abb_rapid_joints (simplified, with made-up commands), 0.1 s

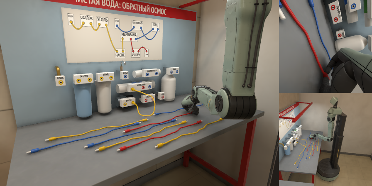R joints 52 -9 98 -1 -35 -45, 372 -399 3, -10 -58 -81, 95 -29 9, 2, tips 22 40 128, 24 69 130, 8 53 88, -13 49 78. Torso joints 724. Base. Camera -41 609 396, 64 -73 -24, -76 -65 -1
MoveAbsJ [51.7,-9.4,98.5,-1.2,-35.1,-44.8], v10, fine, tool0;
g_MoveTo 1.9;
Set_thumb [21.6,39.9,127.5];
Set_index [24.4,69.3,129.8];
Set_middle [8.1,52.6,88.1];
Set_ring [-13.3,48.8,77.9];
Set_torso [723.9];
Set_base [0.0,0.0,0.0];

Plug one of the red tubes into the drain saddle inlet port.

MoveAbsJ [50.1,-10.1,99.8,-6.9,-34.8,-41.4], v300, fine, tool0;
g_MoveTo 0.0;
Set_thumb [23.6,51.4,122.6];
Set_index [26.4,57.8,123.9];
Set_middle [8.1,52.0,84.5];
Set_ring [-13.3,48.5,74.9];
Set_base [0.1,0.0,0.0];
